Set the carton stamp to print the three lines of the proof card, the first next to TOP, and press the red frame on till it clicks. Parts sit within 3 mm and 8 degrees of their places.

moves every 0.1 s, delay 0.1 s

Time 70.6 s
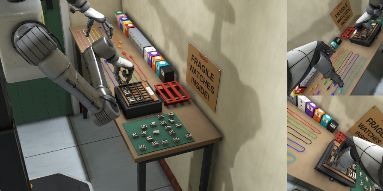C535 R472742632493600498594507534010t515532634i517568635m507548568r489546560e457722541 L437709691500600500400500508104t509510633i525388635m506387635r489387631e340619722

R499513500499500501500
R499515499
R499511499t501509498r500501500
R499506499t501509498
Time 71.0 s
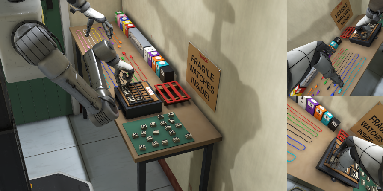C535 R472747632492600497594508534010t515532634i517568635m507548568r489546560e456722541 L437709691500600500400500508104t509510633i525388635m506387635r489387631e340619722

hold
hold
R500501499
hold
Rt501508498i501494499
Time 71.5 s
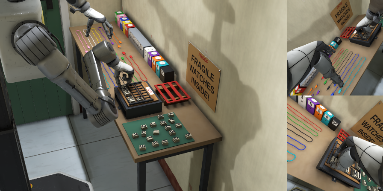C535 R472748632493600497594508534010t515532634i517568635m507548568r489547560e455723541 L437709691500600500400500508104t509510633i525388635m506387635r489387631e340619722

Rt500504499i500497499
Rt500499500i500501500
hold
Ri500501500
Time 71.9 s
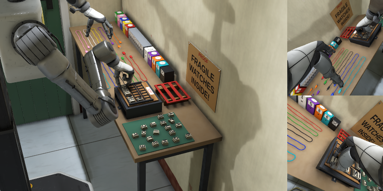C535 R472748632493600497594508534012t515530635i516568635m507548568r489547560e455723540 L437709691500600500400500508104t509510633i525388635m506387635r489387631e340619722

Rt500499500i500502500
Rt500498500i500503500
R500500499i500504501
hold
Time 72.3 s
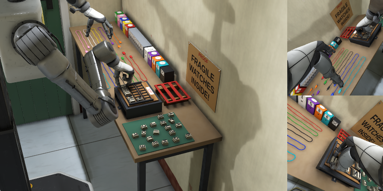C535 R472748632493600497594508534013t515529635i517569635m507548568r489547560e455723540 L437709691500600500400500508104t509510633i525388635m506387635r489387631e340619722

Ri499504501
Ri499505501
R501500499
R501499499i499506501
R502493498
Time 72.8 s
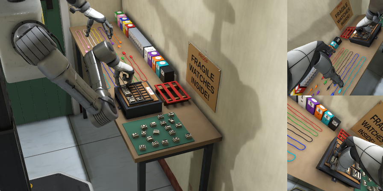C535 R472748632492600497594508534014t515528634i517569635m507548568r489547560e455723541 L437709691500600500400500508104t509510633i525388635m506387635r489387631e340619722

R503485497i499507501
R513478488e512493496
R525474476500501500500t500501500i500499500m500499504r500498504e523488484
R537478465i500497500m500500506r500499506e534483470
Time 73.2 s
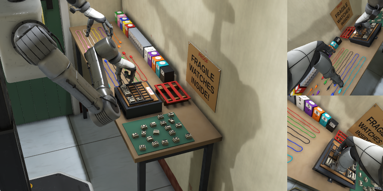C535 R476742630493600497594508534017t515528634i516576636m507548568r489547560e457721540 L437709691500600500400500508104t509510633i525388635m506387635r489387631e340619722

R542486461500502500500m500499504r500499506e531484463
R543496460m500500507r500499506e521488460
R543501460r500498505e513491460
R542505461500501499500m500500505e509492460
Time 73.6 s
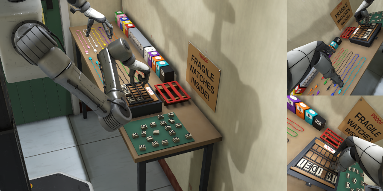C535 R491737616492600497594508532015t515529634i516573636m507547574r489545567e469716526 L437709691500600500400500508104t509510633i525388635m506387635r489387631e340619722

R542508461500502499500e507492461
R542511461m500500502r500500501e505491463
R542512461500502500500e500494466
R541514461e496497470
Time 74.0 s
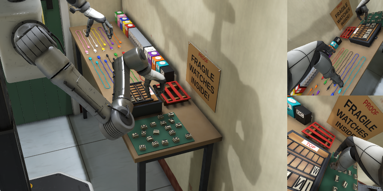C535 R511741599493600497595508531015t515529635i516573636m507547579r489543571e472712509 L437709691500600500400500508104t509510633i525388635m506387635r489387631e340619722

R540517462501502499500e497496472
R539520462
R539522463
R533523468500501499500
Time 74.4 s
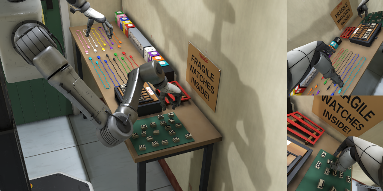C535 R525748585492600498595508529015t515529635i516573636m507547580r489543571e471710497 L437709691500600500400500508104t509510633i525388635m506387635r489387631e340619722

R525523476
R514518486
R506510494
hold
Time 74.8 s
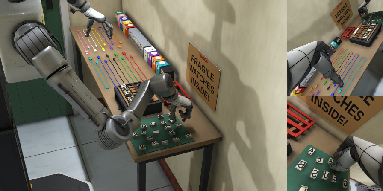C535 R537757575493600498596508528015t515529635i516573636m507547580r489543571e470709492 L437709691500600500400500508104t509510633i525388635m506387635r489387631e340619722

hold
R499500499
R499500499
Rt500501500i500499500
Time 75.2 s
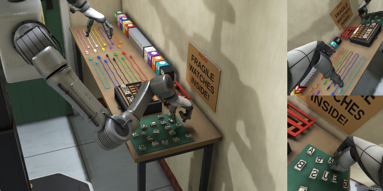C535 R537758575493600498596507528015t515529635i516573636m507547580r489543571e470709492 L437709691500600500400500508104t509510633i525388635m506387635r489387631e340619722

R499503499t500500499
R498508499
R498512499t500499500i500500499
R499514499
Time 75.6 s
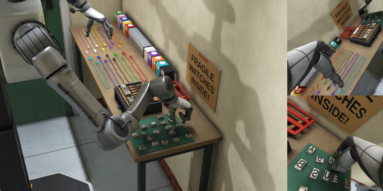C535 R537760575493600498596507528014t515529634i516572636m507547580r489543571e469710492 L437709691500600500400500508104t509510633i525388635m506387635r489387631e340619722

R499511499
hold
hold
Rt500501500
Rt501504500i500497500
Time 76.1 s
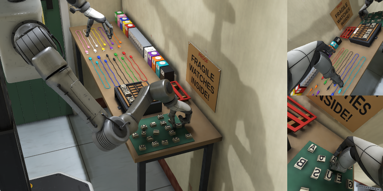C535 R536764575493600498596507528015t515528634i516572635m507547580r489543571e468711493 L437709691500600500400500508104t509510633i525388635m506387635r489387631e340619722

Rt501505500
Rt501505500i500496500
Rt500501500i501500500
Rt500504499i501496499m500500499r500500499
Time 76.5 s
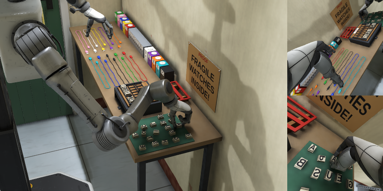C535 R537764575493600498596507528010t515532635i516571635m507547580r489543571e468711493 L437709691500600500400500508104t509510633i525388635m506387635r489387631e340619722

Rt500508498i501492498m500500496r500500497
Rt501508498
R499499499t501508498i501492498m500500496r500500497
R499498499t501508498m500500497r500500497
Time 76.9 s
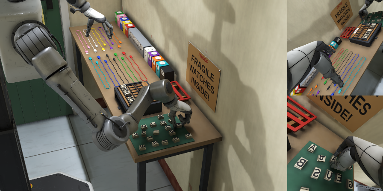C535 R536764575493600498596507528009t516533634i517570635m507547576r489543569e468711493 L437709691500600500400500508104t509510633i525388635m506387635r489387631e340619722

R500496499t501508498m500500497r500500497
R499490499t501508498m500500497r500500497
R498482500
R486476509t501508498m500500497r500501497e505496501
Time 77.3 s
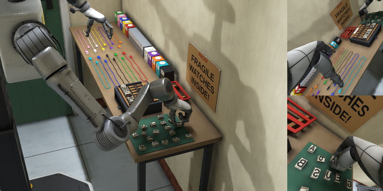C535 R536762575493600498596507528009t516533634i517570635m507547573r489543565e468711493 L437709691500600500400500508104t509510633i525388635m506387635r489387631e340619722

R472473521e504500507
R462473527500498500500t501508498m500500497r500501497
R461476528
R462479528500498500500t501508498m500501498r500501499
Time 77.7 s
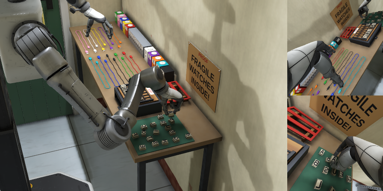C535 R525751583494600498595506529009t516533634i517570635m507547569r489545561e469711495 L437709691500600500400500508104t509510633i525388635m506387635r489387631e340619722

R462482529500498501500
R461484528500497501500t501508498m500501499r500502499
R461486528
R460488528500498500500e498506527
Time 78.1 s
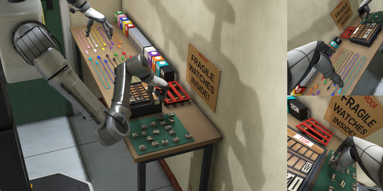C535 R509744595494600498594507532010t516533634i517570635m507548568r489546560e468714503 L437709691500600500400500508104t509510633i525388635m506387635r489387631e340619722

R460490528500498500500
R464495525
R470500521500499501500
R481503513
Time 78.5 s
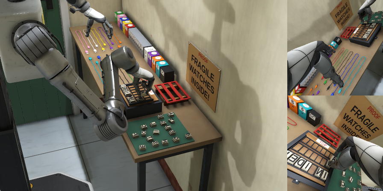C535 R494741607494600498594506534010t516533634i517570635m507548568r489547560e466718514 L437709691500600500400500508104t509510633i525388635m506387635r489387631e340619722

R491503505
R498502500
R500501499
hold
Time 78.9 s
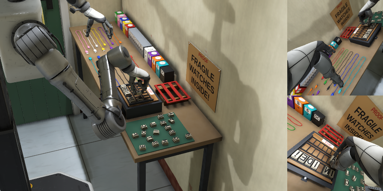C535 R491742609493600498594507534010t516533634i517570635m507548568r489547560e464719518 L437709691500600500400500508104t509510633i525388635m506387635r489387631e340619722

hold
R499506499
R499513499500501500500
R499515498
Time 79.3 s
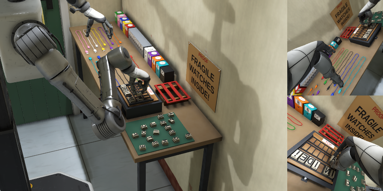C535 R491744609493600498594507534010t516533634i517570635m507548568r489547560e463720518 L437709691500600500400500508104t509510633i525388635m506387635r489387631e340619722

R499512498
R499507498
R500502499
hold
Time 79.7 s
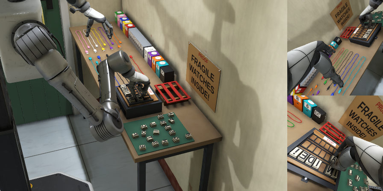C535 R491748609493600498594507534010t516533634i517569635m507548568r489547560e461721517 L437709691500600500400500508104t509510633i525388635m506387635r489387631e340619722

hold
hold
Rt500504499i500497499
Rt500501500i500500501
Rt500499500i500501500
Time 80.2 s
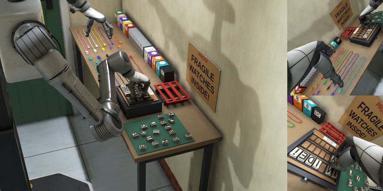C535 R491748609493600498594507534010t516532634i517569635m507548568r489547560e461721517 L437709691500600500400500508104t509510633i525388635m506387635r489387631e340619722

hold
Rt500499500i500502500
Rt500498500i500503500
Rt500497500i500504500
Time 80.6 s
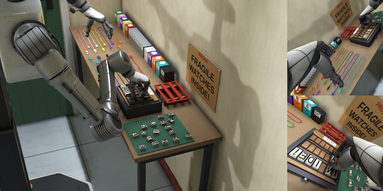C535 R491748609493600498594507534011t515532634i517569635m507548567r489547560e461721517 L437709691500600500400500508104t509510633i525388635m506387635r489387631e340619722

Ri500505501
Rt500496500
Ri499505501
Rt499495501i499506501
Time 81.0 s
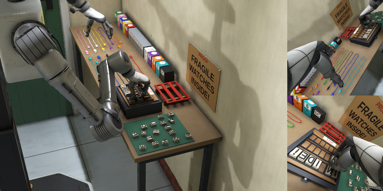C535 R491748609493600498594507533012t515531634i517570634m507548567r489547560e461721517 L437709691500600500400500508104t509510633i525388635m506387635r489387631e340619722

R500501500
R501500500t499495501i500507501
Rt499495501
R500495498t499495501i499508502e505497501
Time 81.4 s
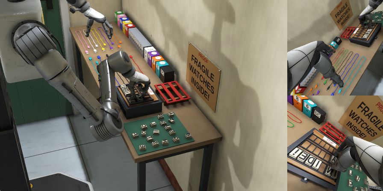C535 R491748609493600498594507534013t515530634i517570634m507548567r489547560e462721517 L437709691500600500400500508104t509510633i525388635m506387635r489387631e340619722

R500487497e507495501
R505480488i499507501
R512475472500501500500t500499500i500499500m500500502r500499502
R517478458500502500500t500501499i500496499m500499506r500498505
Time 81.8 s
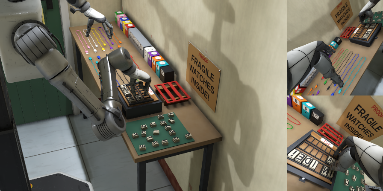C535 R493742606493600498594507533021t514526635i516578636m507548568r489547560e464719516 L437709691500600500400500508104t509510633i525388635m506387635r489387631e340619722

R520488451500502500500m500498508r500499506
R522499450500502500500t500501500m499499508r500499506e500490454
R522506450i500499500m499500506r500499505
R521510451500502500500r500498505
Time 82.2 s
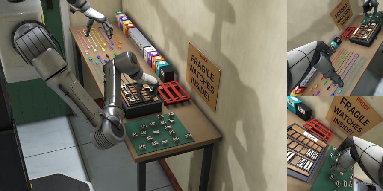C535 R501739587493600498595507531017t515527634i516574635m507546577r489545567e464716500 L437709691500600500400500508104t509510633i525388635m506387635r489387631e340619722

R521513451m500500502r500499503
R521516451500502500500m500500502
R521518451499502499500e487486460
R520520452500503499500m500501501e487486463
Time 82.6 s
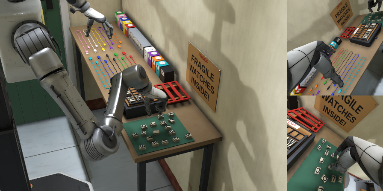C535 R510745567493600498596508529017t515527634i516574635m507546580r489543571e460712481 L437709691500600500400500508104t509510633i525388635m506387635r489387631e340619722

R520522454
R518523458500502500500
R514521466
R508516478
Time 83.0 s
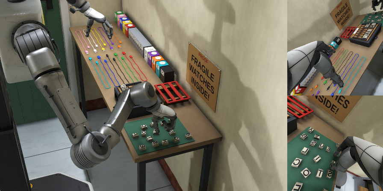C535 R518754549493600498596508526017t515527634i516574635m507547580r489544571e454707467 L437709691500600500400500508104t509510633i525388635m506387635r489387631e340619722

R503510490
R501504497
hold
hold
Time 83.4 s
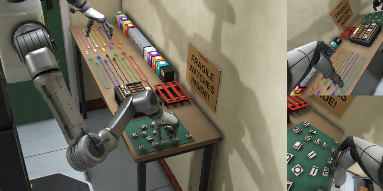C535 R520758545493600498596507526017t515527634i516574635m507547580r489544571e451706464 L437709691500600500400500508104t509510633i525388635m506387635r489387631e340619722

hold
R499505499
R499510499
R499514499
R499514499
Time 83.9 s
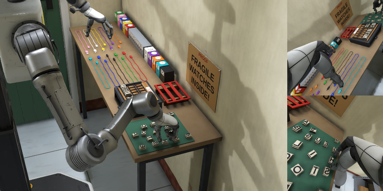C535 R520760545493600498596507526017t515527634i516574635m507547580r489544571e451707465 L437709691500600500400500508104t509510633i525388635m506387635r489387631e340619722

R499509499
R499503499
hold
hold
Rt501504500i500498500
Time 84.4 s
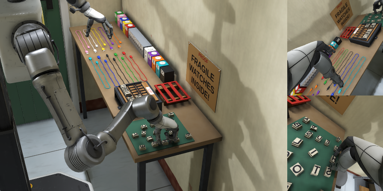C535 R520764545493600498596507526017t515527634i516574635m507547580r489544571e449708466 L437709691500600500400500508104t509510633i525388635m506387635r489387631e340619722

Rt501506500i500496500
hold
Rt501505500i500496500
Rt500500499i500498500
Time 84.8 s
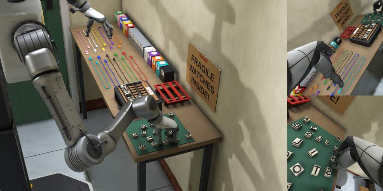C535 R520764545493600498596507526011t516532635i516572635m507547580r489544571e449708466 L437709691500600500400500508104t509510633i525388635m506387635r489387631e340619722

Rt500504499i500496499m500500499
Rt500508498i501492498m500500497r500500497
Rt500508498i501492498m500500496
Rt500508498i501492498r500500497
R500499499t500508498m500500497r500500497
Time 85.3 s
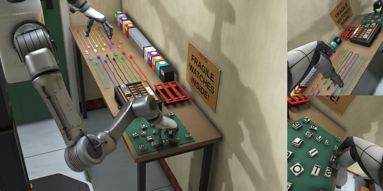C535 R520764545493600498596507526009t516534634i516571635m507547577r489544568e449708465 L437709691500600500400500508104t509510633i525388635m506387635r489387631e340619722

R500498499t500507498i501492498m500500497r500500497
R500497500t500508498m500500497r500500497
R499492500t500508498m500500497r500501497
R498483501
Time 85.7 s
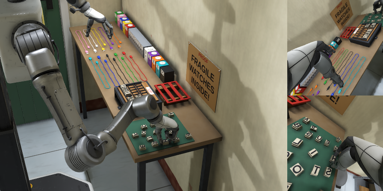C535 R520763545493600498596507526009t516534634i516570635m507547574r489544565e450708465 L437709691500600500400500508104t509510633i525388635m506387635r489387631e340619722

R495474510t500508498m500500497r500501497
R488467526e516499513
R482468540500499500500t500508498m500500497r500501498
R479473546500498500500t500508498m500501498
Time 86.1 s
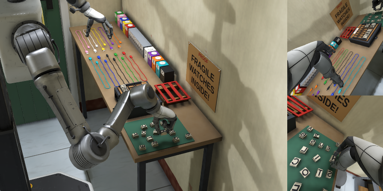C535 R517752552494600498596507526009t516534634i516570635m507547570r489545561e453707467 L437709690500600500400500508104t509510633i525388635m506387635r489387631e340619722

R478480549500498500500t500508498r500502499
R478484549500498500500t500508498m500501499
R478488549500498500500t500508498e515512544
R477490550500498500500t500508498e514510545
